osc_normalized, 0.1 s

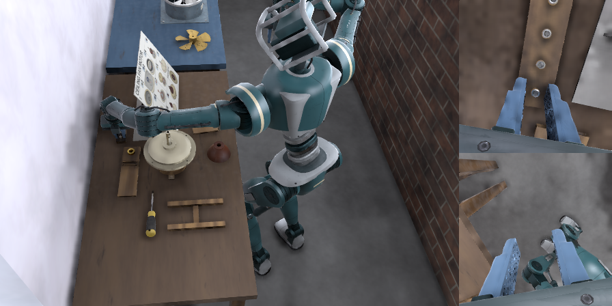R 427 -277 230, 1 1 -100, -66 -75 -1, 36. L 505 501 32, 15 -11 -98, -54 -84 1, 21. Base. Camera -716 919 1371, 49 -41 -76, -62 -79 3

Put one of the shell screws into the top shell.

[0.000, 0.000, 0.000, 0.000, 0.000, 0.000, 0.34, 0.000, 0.000, 0.000, 0.000, 0.000, 0.000, 1.00, 0.000, 0.000, 0.000]
